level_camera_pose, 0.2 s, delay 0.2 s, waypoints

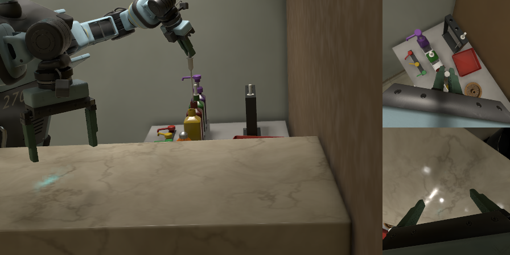R -267 346 1070, 0 100 1, -82 0 -57, 110. L -28 340 2018, 38 86 34, 65 1 -76, 11. Base. Camera 705, -2 29 96, 100 7 0
R433587517500600501418500443110 L493585754538586534565501424011 B500500500

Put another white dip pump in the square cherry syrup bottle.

R433586518500600501419501442110 L493603754538586533565501424008
